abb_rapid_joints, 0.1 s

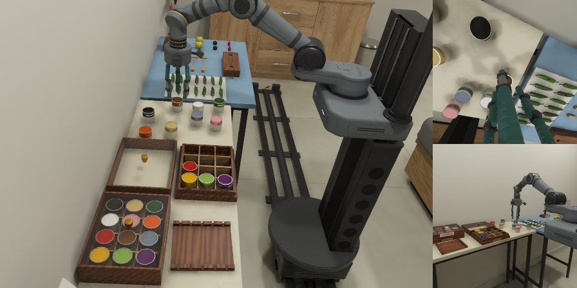R joints 8 2 52 67 -20 71 -93, 677 -107 80, 0 -1 -100, 90 -44 0, 54. Torso joints 732. Base. Camera 560 1183 802, -4 -80 -60, -100 -1 7
MoveAbsJ [8.4,1.7,52.1,67.2,-20.1,71.3,-93.4], vmax, fine, tool0;
g_MoveTo 54.5;
Set_torso [732.5];
Set_base [0.0,0.0,0.0];

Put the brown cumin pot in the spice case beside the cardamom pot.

MoveAbsJ [8.2,1.8,52.4,67.7,-19.8,70.2,-93.0], vmax, fine, tool0;
